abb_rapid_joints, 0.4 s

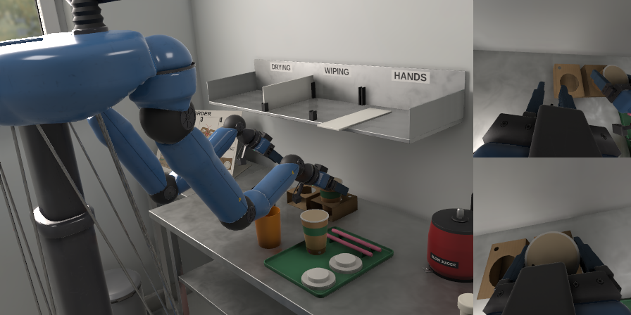R joints -21 27 71 -22 -48 28, 748 -32 90, 81 0 -58, 0 -100 0, 84. L joints -3 20 103 5 -78 -6, 680 168 167, 69 -12 -71, -17 -99 0, 31. Torso joints 629. Base. Camera -349 -1077 724, 54 78 -31, 80 -59 -10
T_ROB_R: MoveAbsJ [-20.6,27.4,71.4,-22.3,-48.2,27.6], vmax, fine, tool0;
T_ROB_R: g_MoveTo 84.2;
T_ROB_L: MoveAbsJ [-2.7,20.0,102.8,5.2,-78.3,-6.1], vmax, fine, tool0;
T_ROB_L: g_MoveTo 30.8;
Set_torso [628.9];
Set_base [0.0,0.0,0.0];

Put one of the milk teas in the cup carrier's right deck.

T_ROB_R: MoveAbsJ [-20.5,27.4,71.3,-22.2,-48.2,27.6], vmax, fine, tool0;
T_ROB_R: g_MoveTo 94.0;
Set_base [-0.1,0.0,0.0];
